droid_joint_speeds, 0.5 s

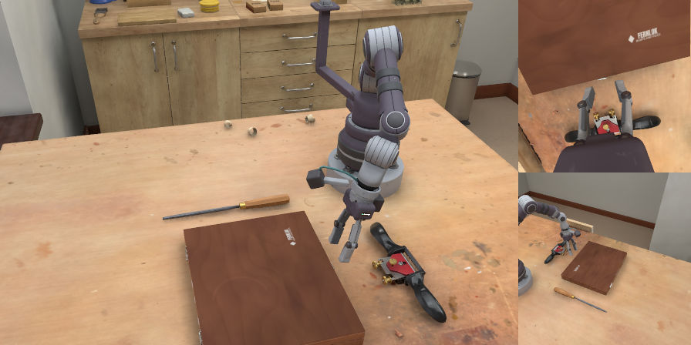R joints -61 46 16 89 32 36 49, 164 274 70, 25 0 -97, 2 -100 1, 36. Camera 439 854 648, -18 -81 -56, -98 22 0

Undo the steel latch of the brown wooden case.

[0.03, 0.06, 0.09, -0.03, 0.10, -0.04, -0.04, 0.61]
